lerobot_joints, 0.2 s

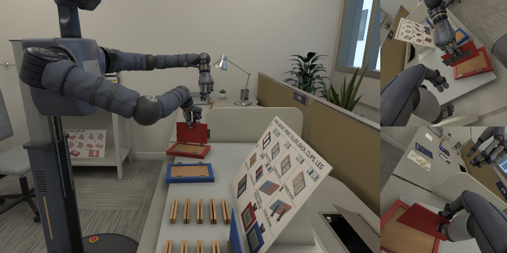R joints 66 -3 -85 80 57 -46 7, 463 244 165, 9 13 -99, 23 96 15, 0, tips 14 39 124, 25 51 126, 6 53 125, -10 42 56, -22 41 51. L joints 72 71 -68 72 119 -87 -80, 503 445 266, 0 0 -100, -16 99 0, 32, tips 15 -23 124, 24 -70 125, 7 -71 126, -10 -40 66, -21 -39 59. Torso joints 726. Base. Camera 600 -990 541, -11 95 -29, 99 11 -1
{"right_j1.pos": 66.1, "right_j2.pos": -2.6, "right_j3.pos": -85.4, "right_j4.pos": 80.0, "right_j5.pos": 57.2, "right_j6.pos": -45.9, "right_j7.pos": 7.3, "right_grip.pos": 0, "right_thumb_x.pos": 14.5, "right_thumb_y.pos": 39.4, "right_thumb_z.pos": 124.1, "right_index_x.pos": 24.6, "right_index_y.pos": 50.7, "right_index_z.pos": 125.6, "right_middle_x.pos": 6.2, "right_middle_y.pos": 53.5, "right_middle_z.pos": 124.9, "right_ring_x.pos": -10.0, "right_ring_y.pos": 42.3, "right_ring_z.pos": 56.0, "right_little_x.pos": -21.8, "right_little_y.pos": 41.4, "right_little_z.pos": 50.7, "left_j1.pos": 72.2, "left_j2.pos": 70.9, "left_j3.pos": -67.7, "left_j4.pos": 72.3, "left_j5.pos": 119.4, "left_j6.pos": -87.1, "left_j7.pos": -80.4, "left_grip.pos": 34, "left_thumb_x.pos": 15.3, "left_thumb_y.pos": -23.3, "left_thumb_z.pos": 124.0, "left_index_x.pos": 23.6, "left_index_y.pos": -70.4, "left_index_z.pos": 125.2, "left_middle_x.pos": 6.9, "left_middle_y.pos": -70.7, "left_middle_z.pos": 125.7, "left_ring_x.pos": -9.9, "left_ring_y.pos": -40.0, "left_ring_z.pos": 66.0, "left_little_x.pos": -21.5, "left_little_y.pos": -39.1, "left_little_z.pos": 59.4, "t1.pos": 726.2, "forward.pos": 0.0, "left.pos": 0.0, "turn_left.pos": 0.0}

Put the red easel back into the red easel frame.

{"right_j1.pos": 66.9, "right_j2.pos": -7.3, "right_j3.pos": -88.2, "right_j4.pos": 74.0, "right_j5.pos": 60.0, "right_j6.pos": -42.1, "right_j7.pos": 4.2, "right_grip.pos": 0, "right_thumb_x.pos": 17.8, "right_thumb_y.pos": 58.9, "right_thumb_z.pos": 116.5, "right_index_x.pos": 21.2, "right_index_y.pos": 40.4, "right_index_z.pos": 121.4, "right_middle_x.pos": 5.5, "right_middle_y.pos": 44.9, "right_middle_z.pos": 120.7, "right_ring_x.pos": -10.1, "right_ring_y.pos": 42.4, "right_ring_z.pos": 55.9, "right_little_x.pos": -21.7, "right_little_y.pos": 42.2, "right_little_z.pos": 50.7, "left_j1.pos": 72.1, "left_j2.pos": 70.9, "left_j3.pos": -67.7, "left_j4.pos": 72.5, "left_j5.pos": 119.4, "left_j6.pos": -87.0, "left_j7.pos": -80.3, "left_grip.pos": 33, "left_thumb_x.pos": 15.4, "left_thumb_y.pos": -23.2, "left_thumb_z.pos": 124.0, "left_index_x.pos": 23.6, "left_index_y.pos": -69.8, "left_index_z.pos": 125.2, "left_middle_x.pos": 6.8, "left_middle_y.pos": -70.6, "left_middle_z.pos": 125.7, "left_ring_x.pos": -9.9, "left_ring_y.pos": -40.1, "left_ring_z.pos": 66.2, "left_little_x.pos": -21.3, "left_little_y.pos": -39.1, "left_little_z.pos": 59.4, "t1.pos": 726.7, "forward.pos": 0.0, "left.pos": 0.0, "turn_left.pos": 0.0}
